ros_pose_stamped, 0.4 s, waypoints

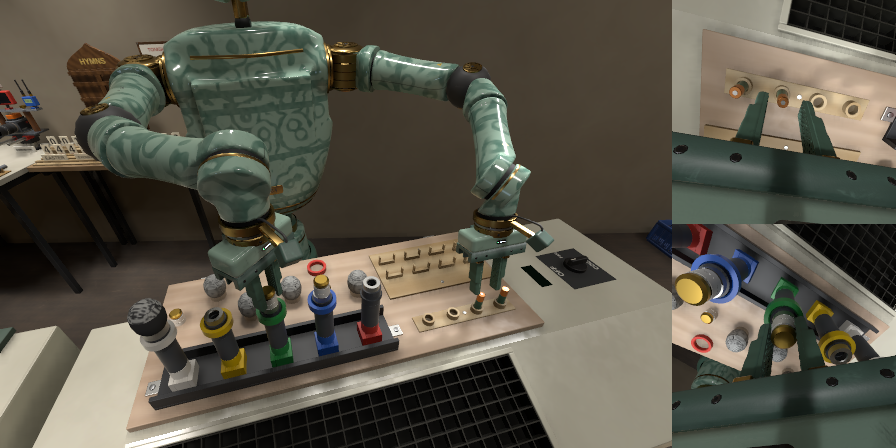R 568 -25 170, 0 1 -100, 71 -71 0, 25. L 565 382 75, 21 0 -98, 0 -100 0, 34. Base. Camera 902 18 523, -80 17 -58, 23 97 -4
right_pose: {position: {x: 0.5682, y: -0.0250, z: 0.1702}, orientation: {x: -0.924, y: -0.382, z: -0.003, w: 0.003}}
right_gripper: {position: 0.0245}
left_pose: {position: {x: 0.5651, y: 0.3821, z: 0.0748}, orientation: {x: -0.994, y: -0.001, z: -0.105, w: 0.000}}
left_gripper: {position: 0.0341}
base: {forward: 0.0000, left: 0.0000, turn_left: 0.000}

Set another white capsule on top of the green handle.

right_pose: {position: {x: 0.5680, y: -0.0252, z: 0.1706}, orientation: {x: -0.924, y: -0.382, z: -0.004, w: 0.003}}
right_gripper: {position: 0.0461}
left_pose: {position: {x: 0.5655, y: 0.3823, z: 0.0595}, orientation: {x: -0.994, y: -0.001, z: -0.105, w: 0.000}}
